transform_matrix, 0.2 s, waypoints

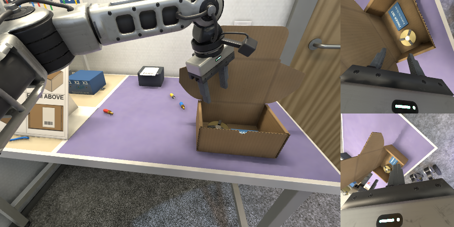R 512 -215 239, 29 27 -92, -45 -81 -37, 0. L 535 32 155, 29 -24 -93, -75 54 -37, 59. Base. Head 18 34. Camera 124 28 347, 78 26 -56, 31 -95 0
right matrix: 0.848 -0.446 0.287 0.512 -0.518 -0.813 0.267 -0.215 0.114 -0.375 -0.920 0.239; gripper: 0.000
left matrix: -0.591 -0.754 0.286 0.535 -0.806 0.541 -0.239 0.032 0.025 -0.372 -0.928 0.155; gripper: 0.059
base: 0.000 0.000 0.000
head: 0.320 0.599

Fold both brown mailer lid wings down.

right matrix: 0.809 -0.485 0.332 0.533 -0.577 -0.764 0.289 -0.217 0.114 -0.425 -0.898 0.236
left matrix: -0.676 -0.658 0.332 0.535 -0.733 0.648 -0.208 0.046 -0.078 -0.384 -0.920 0.159
head: 0.318 0.600
